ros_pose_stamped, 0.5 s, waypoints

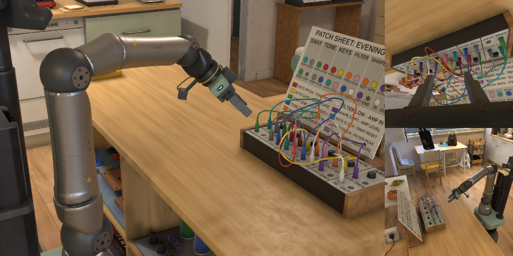R 508 69 198, 65 -26 -71, 38 92 0, 51. Base. Camera -234 -982 677, 45 80 -39, 87 -49 0
pose: {position: {x: 0.5082, y: 0.0692, z: 0.1977}, orientation: {x: 0.180, y: 0.908, z: -0.071, w: 0.372}}
gripper: {position: 0.0505}
base: {forward: 0.0000, left: 0.0000, turn_left: 0.000}

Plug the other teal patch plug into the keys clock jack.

pose: {position: {x: 0.4742, y: 0.0698, z: 0.2237}, orientation: {x: 0.183, y: 0.908, z: -0.075, w: 0.370}}
gripper: {position: 0.0695}
base: {forward: 0.0000, left: 0.0004, turn_left: 0.000}
